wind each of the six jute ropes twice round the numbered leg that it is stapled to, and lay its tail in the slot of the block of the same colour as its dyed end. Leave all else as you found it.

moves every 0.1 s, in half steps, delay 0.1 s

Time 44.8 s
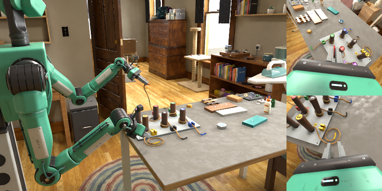C518 R497636510551567554573500432022e394649465 L500598612576559475467501405006e387621632

L463528400499498503500e477538462
L492530395499496503500e501532452
L515530393501496502500e519524444
L538530401501498502500e535516439
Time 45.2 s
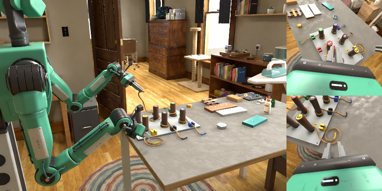C518 R497636510551567554573500432022e394649465 L494603592576560477470501405006e382629624

L558530412501498502500
L578530434501496502500
L592530456
L601530482500496500500
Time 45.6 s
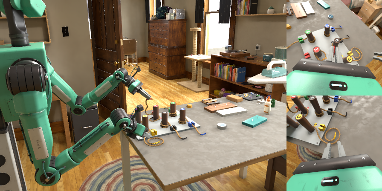C518 R497636510551567554573500432022e394649465 L507609575576561479473501404006e392631611

L604530509500496500500
L598528540500496500500e546470491
L585528566500496500500
L563528586500496500500
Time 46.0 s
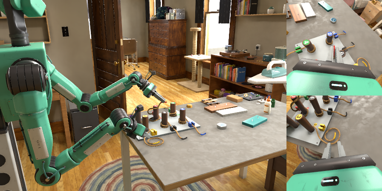C518 R497636510551567554573500432022e394649465 L528614578576562480475501403006e405625606

L539528601498496501500
L512528608499496503500
L486528609501496502500e467504545
L463528601500496500500
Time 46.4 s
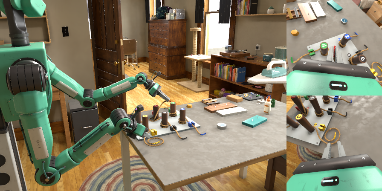C518 R497637510551567554573500432022e394649465 L534620598576563482477500403006e407619613

L447530590500496500500
L436530584501496502500
L430532580501496502500
L434536579501496502500e422520536
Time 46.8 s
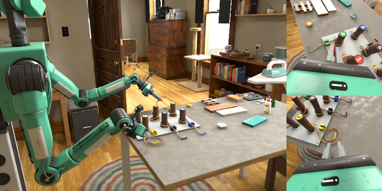C518 R497636510551567554573500432022e394649465 L522626617576563484480500402006e395623623

L442538577e430516530
L459546568501498502500
L474556557501496502500
L487564536
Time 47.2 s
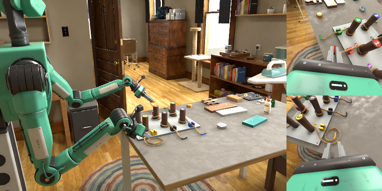C518 R497636510551567554573500432022e394649465 L511634633576563486482500402006e382626630

L495570513
L501564502
L501552502
L501532502
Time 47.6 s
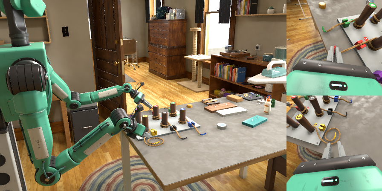C518 R497636510551567554573500432022e394649465 L510647636576564486483500402006e378628629

L501514502
hold
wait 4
R501504502
hold
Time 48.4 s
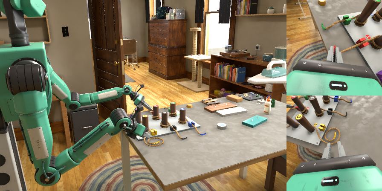C518 R497636510551567554573500432022e394649465 L510650636576563486483500402006e378628628

hold
hold
R515516515498510501500
R529532531498520501500
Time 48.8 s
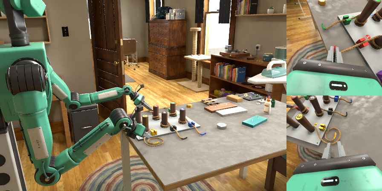C518 R497637511551567554572500431022e394649465 L510650636576563486483500402006e378628628

R536542543500524500500
R541546543500526500500e481492556
R537544541500524500500e492496532
R534540533500518500500e502500506
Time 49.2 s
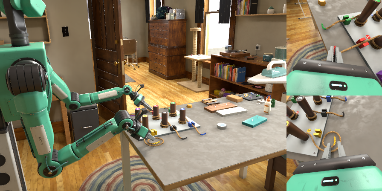C518 R505645519560567544559500419022e392648476 L510650636576563486483500402006e378628628

R527534523499510498500e505500496
R522528516
R516522511500500500500
R511518506
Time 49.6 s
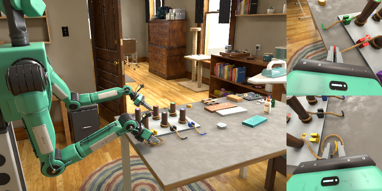C518 R510652524563567540554500416022e394647477 L510650636576563486483500402006e378628628

R508512503
hold
R503506501500500500478 L502504504501500502516
hold
